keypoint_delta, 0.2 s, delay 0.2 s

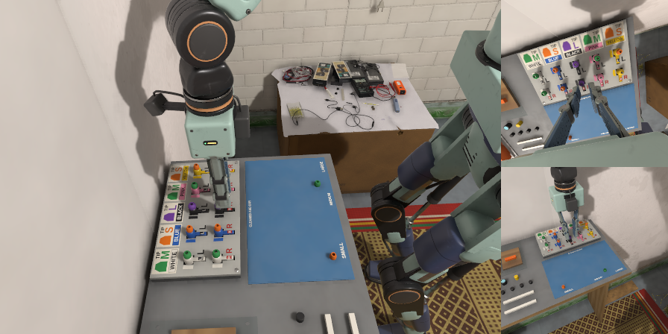R -65 452 387, 0 100 1, -2 -1 100, 22. Base. Camera 514, -3 72 70, 100 4 0

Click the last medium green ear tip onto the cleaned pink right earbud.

R597481534501500500501500500 B500500500
